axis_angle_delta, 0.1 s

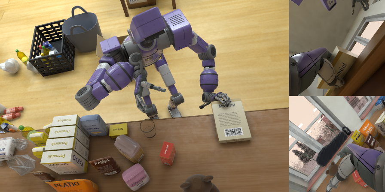R 503 -94 372, 86 48 -16, 47 -88 -9, 96, tips 15 -12 123, 21 106 124, 4 106 125, -13 107 122. L 503 270 15, 97 16 17, 17 3 -98, 56, tips 15 -12 125, 21 -83 125, 4 -82 125, -12 -83 121. Camera 1094 -155 1303, -56 2 -83, 33 92 -20

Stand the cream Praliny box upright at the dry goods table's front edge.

right position: 0.0 0.0 0.0
left position: 0.0 0.0 0.0; gripper: 4.7; thumb: 0.0 -0.3 0.0; index: 0.0 0.5 0.0; middle: 0.0 0.5 0.0; ring: 0.0 0.5 0.0
